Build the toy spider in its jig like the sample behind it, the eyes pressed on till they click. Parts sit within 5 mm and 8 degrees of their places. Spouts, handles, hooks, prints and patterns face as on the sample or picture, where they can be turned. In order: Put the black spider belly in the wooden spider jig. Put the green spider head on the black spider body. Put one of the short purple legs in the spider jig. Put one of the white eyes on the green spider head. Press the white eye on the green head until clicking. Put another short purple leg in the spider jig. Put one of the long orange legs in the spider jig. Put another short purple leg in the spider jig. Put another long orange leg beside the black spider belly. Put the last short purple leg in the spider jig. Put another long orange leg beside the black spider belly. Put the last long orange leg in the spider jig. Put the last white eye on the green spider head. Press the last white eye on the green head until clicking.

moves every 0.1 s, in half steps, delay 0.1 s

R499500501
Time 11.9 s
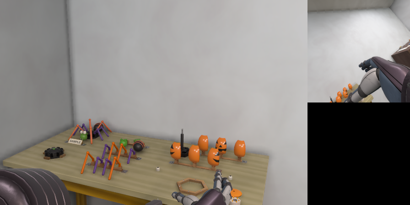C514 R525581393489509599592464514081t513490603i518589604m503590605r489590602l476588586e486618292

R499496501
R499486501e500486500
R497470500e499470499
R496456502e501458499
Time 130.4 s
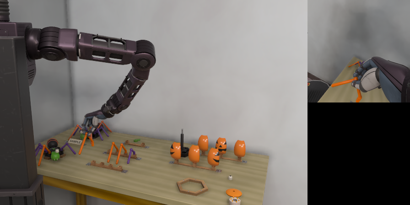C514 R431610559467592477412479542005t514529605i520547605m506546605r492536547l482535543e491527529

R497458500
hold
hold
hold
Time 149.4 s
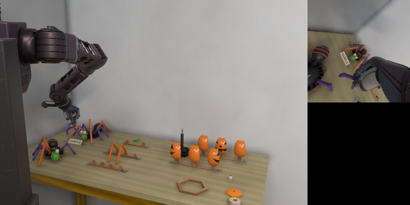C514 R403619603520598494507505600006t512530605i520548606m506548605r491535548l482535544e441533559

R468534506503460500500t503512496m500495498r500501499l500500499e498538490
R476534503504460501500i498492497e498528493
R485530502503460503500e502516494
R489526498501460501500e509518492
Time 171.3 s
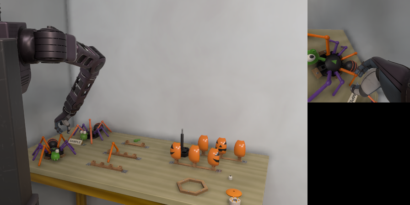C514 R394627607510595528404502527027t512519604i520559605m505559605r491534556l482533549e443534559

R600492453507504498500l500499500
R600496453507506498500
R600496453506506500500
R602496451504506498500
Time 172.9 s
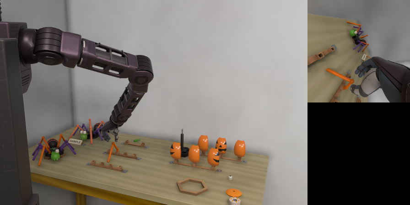C514 R454629584518589541408500539027t512519604i520559605m505559605r491534556l482532550e489539520

hold
hold
R495498503
hold
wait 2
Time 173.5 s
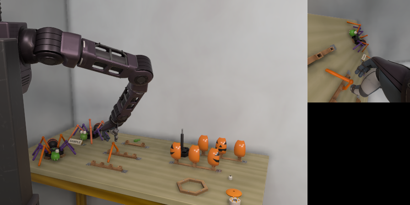C514 R453629585518589541408501539027t512519604i520559605m505559605r491534556l482533550e489539520

R500504500501500501500
R500512503
R500518506
R502518510
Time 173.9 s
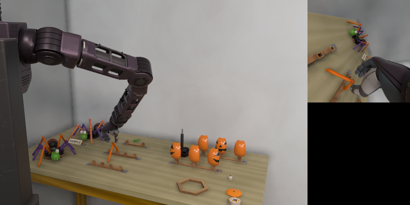C514 R454630585517589542408500539027t512519604i520559605m505559605r491534556l482533550e488541520

R502516507
R500514506
R500508503
R500502500
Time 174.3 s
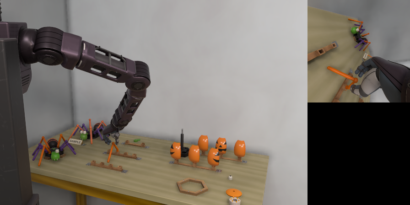C514 R454634587517589542408500539027t512519604i520559605m505559605r491534556l482533550e487544520

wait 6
R500498500
hold
hold
hold
Rt500504500i500495500m500495500
hold
Ri500495500m500495500
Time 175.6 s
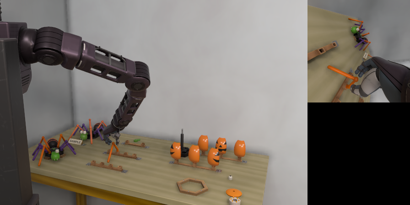C514 R455634587517589542408500539026t512520604i520558605m505558605r491534556l482533550e486545520

Rt500503500i500495500m500495500
Rt500503500i500495500m500495500
Rt500503500i500495500m500495500
Rt500503500i500495500m500495500
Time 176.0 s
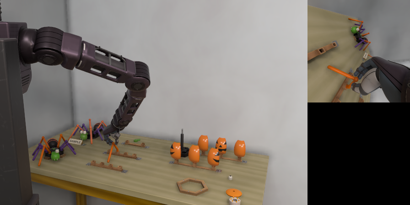C514 R455634587517589542408500539015t512524604i520552605m505551605r491534556l482533550e486545520

Rt500503500i500495500m500495500
Rt500504500i500494500m500495500
Rt500499500i500499500m500495500
Rt500504499i499498499m500499499r500500499
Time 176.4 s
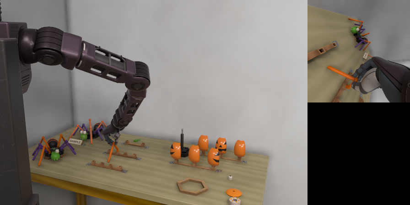C514 R455634587517589542408500539008t513526604i520547606m505546605r491534556l482533550e486545520

R499500499t501509497i499496498m500498498r500500498l501501499
Rt501511497r500500497l501501498
Rt501507498i499497499
R497496497t501507499i499495499r500500498l500500498
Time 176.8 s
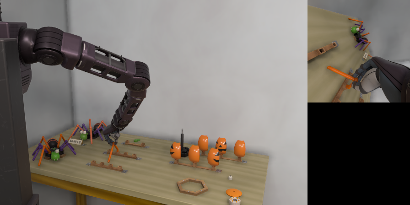C514 R455634587517589542408500539006t513527604i520546606m505545605r491534554l482533549e486545520

R497492497i499495498r500500498l500500498
R499486499t501507498r500500498
R499482499
R499478499t501508498r500500498l500501498
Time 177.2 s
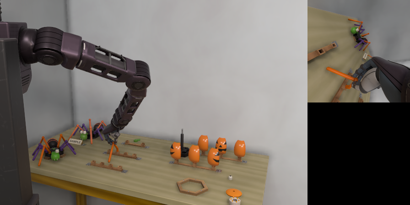C514 R454633587517589542408500539006t513527605i520546606m505545605r491534552l482533546e487544520

R499476499
R497472500
R497470500m500497499r500501499
R499476499
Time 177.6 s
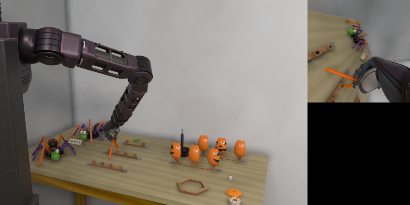C514 R454628587517589542408500539006t512527604i520546605m505545605r491534550l482534544e488539521

R499488499
hold
Rr500501499l500500499
hold
R491486498500492500500
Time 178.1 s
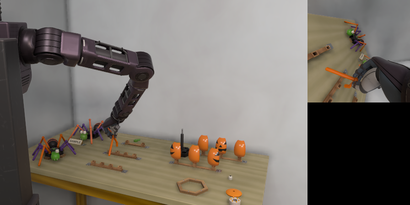C514 R454625586517589541408500539006t512527604i520546605m506545605r492535549l482534544e489536521

R480466498500480500500
R464452498500468500500
R449446498499462499500
R433450497497462500500t502508498m499496498
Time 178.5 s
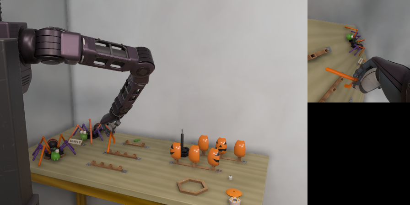C514 R451619586512589544404499527006t512527604i520546605m506545605r492535548l481534543e489531523

R425458498497462500500t502509497r500501499
R419470498497460500500t502510497i499495498
R416480498499460499500l500501499
R413490498500462500500t502509497i499494498r500500499
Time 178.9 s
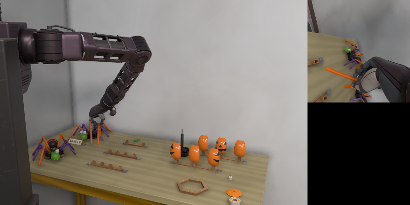C514 R436611586500590544400500499005t513528604i520546605m505545605r492536548l481534543e485523532

R412498497500462500500
R412506497497462500500
R412512497497462500500
R416524498500462500500
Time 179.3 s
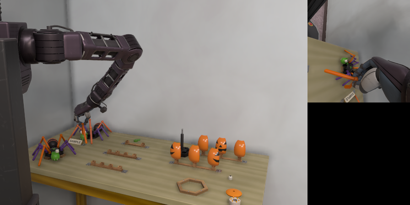C514 R418610586488590541404500472005t513529604i521547606m505545605r492536547l481535542e476522542

R422536498500460500500
R436542500500460500500
R453544499499462499500
R469542499499462499500
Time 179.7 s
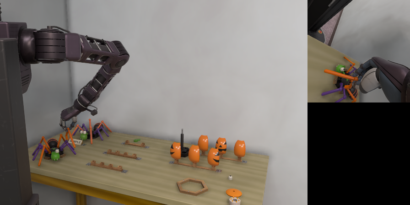C514 R402617586477591536416500446004t513529604i521547606m505545605r492536547l481535542e463530551

R482538500500462500500
R490532499500466500500i497493497
R494528498500474500500
R497520497501482499500
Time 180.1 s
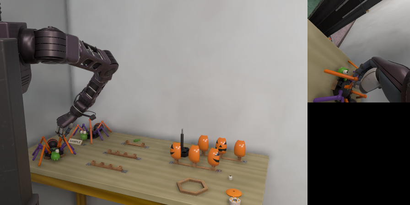C514 R397625586468591528433499426004t513529604i521547606m505545605r492536547l481535542e452539554

hold
hold
R499498499
hold
R497500500497500500500
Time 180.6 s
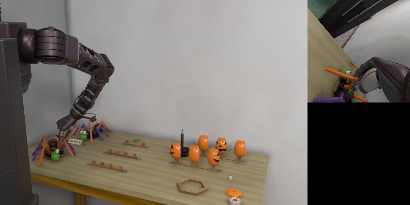C514 R397628585467591525439500421005t513528604i520547605m505545605r492536547l481535542e449541555

R499504501492498501500
R499508501492498501500
R497508500
R499506499
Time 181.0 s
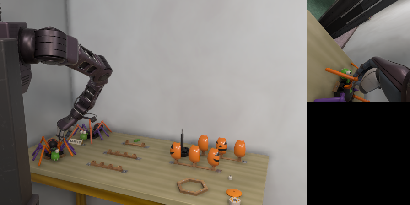C514 R397629586466592521440496420005t513528604i520547605m505545605r492536547l481535542e446543555

R500506497
R498506496499500499500
R497504497497500495500
R496504499495500493500
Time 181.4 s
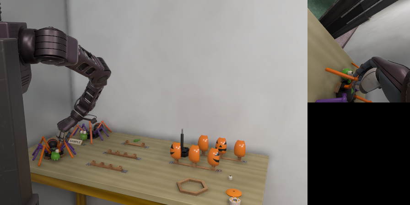C514 R397630586466592521440496420005t513528604i520547605m505545605r492536547l481535542e445545554

R496506502497500495500
R496508499498500496500
R496508499
hold
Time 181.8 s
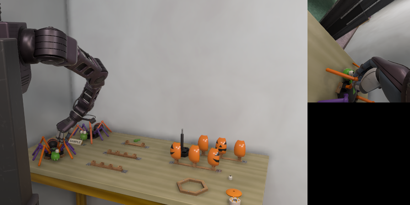C514 R397632586470594518440496420005t513528604i520547605m505545605r492536547l481535542e442546555

R497502500
hold
hold
hold
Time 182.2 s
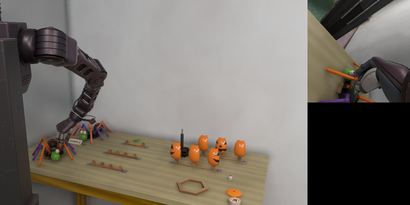C514 R397633586470594518440496420005t513528604i520547605m505545605r492536547l481535542e441546555

R499502499501500501500t501511496i499492497m500496498
R496506499503500503500t501512496
R496508499502500504500
R496506499502500504500
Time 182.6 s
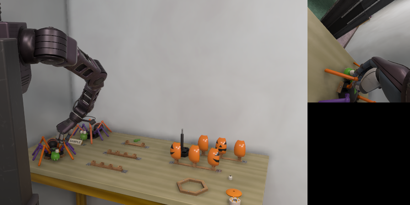C514 R396633586469593519440497420004t513529604i521546605m505545605r492536547l481535542e441547555

R499504499t501512496i498491497m500495498
hold
Ri497491497
Rt501513496
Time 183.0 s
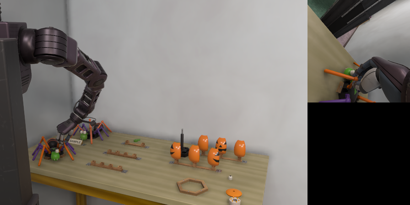C514 R396634586467592520440496420004t513528604i521546606m505544605r492536547l481535542e441548554

Rt501510497i498494497m500497498
R497500500t500503499i500498499m500499499
R499500499t500499500i501501500m500501500
Rt500497500i501503500m500503500
Rt500495500i500505500m500505500
R499498499t500488500i500513500m500515500r500499504l501499503
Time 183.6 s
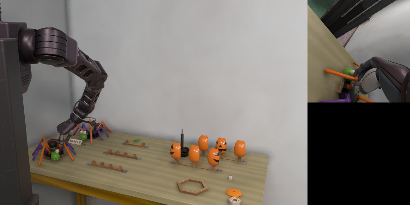C514 R396634586467592520440496420008t513526604i522548606m506546605r492536547l481535542e442548554

Rt500492501i499511500m500512501r500499503l500499503
R499498499t500497501i499507500r500498506l501498505
R499498499r500500503l500499502
R501490496t500502500r500500503l501498503
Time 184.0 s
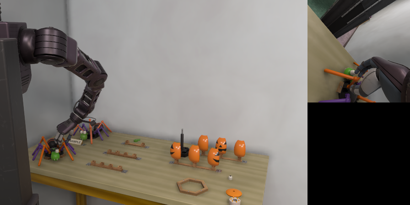C514 R396634586467592520440496420028t512518605i521559606m506559606r492534552l482534547e442548554

R505478494r500500502
R511468491l501499502
R512460489l500500501
R508452491r500500501
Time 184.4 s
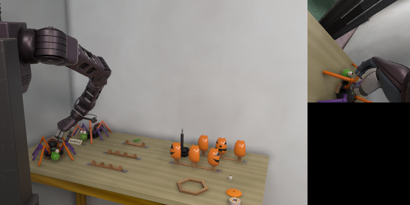C514 R398629585468592520440496420027t513520605i520559606m506559606r492534554l482532549e445544555

R501446496l500501501
R497444497
R497450497
R499468499
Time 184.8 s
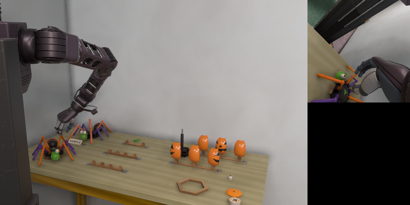C514 R399618585468592520440496420027t513520605i520559606m506559606r492534555l482533550e452535555

hold
hold
hold
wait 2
B500498500
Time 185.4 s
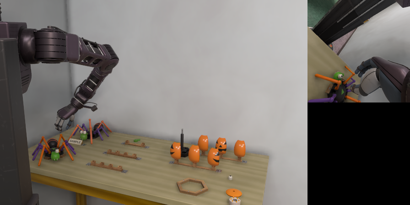C514 R399616585467592520440496420027t513520605i520559606m506559606r492534555l482533550e453532555

B498493500
B497486500
B495478500
B493470500
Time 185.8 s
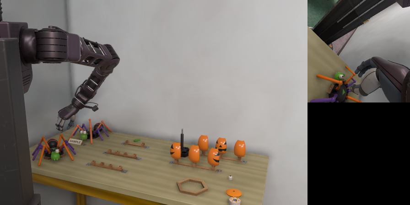C514 R401616584468593520440496420027t512520605i520559606m506559606r492534555l482533550e456532555

B491463499
B489457499
B488451499
B488447500
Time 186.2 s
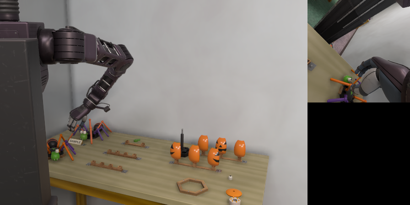C514 R416616581468593520440496420027t513520605i520559606m506559606r492534555l482533550e471532552

B487443500
B486440500
B485437499
B485436499
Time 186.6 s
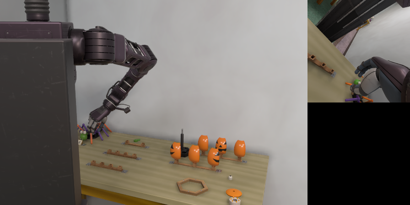C514 R440616577468593520440496420027t512520605i520559606m506559606r492534555l482533550e495532547

B485436499
B485437499
B485440499
B486443500
